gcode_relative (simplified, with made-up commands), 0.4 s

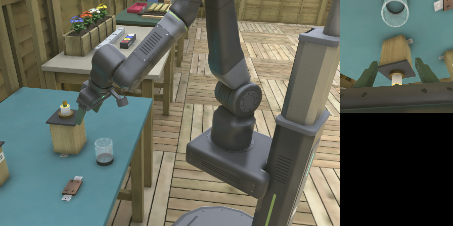R 387 366 163, 47 7 -88, -23 97 -5, 74. Base. Camera -322 853 628, 54 -69 -48, -77 -63 4

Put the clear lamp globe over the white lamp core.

G91 G1 X-35.0 Y-8.9 Z-31.1 A-2.8 B16.1 C4.2 S87.6
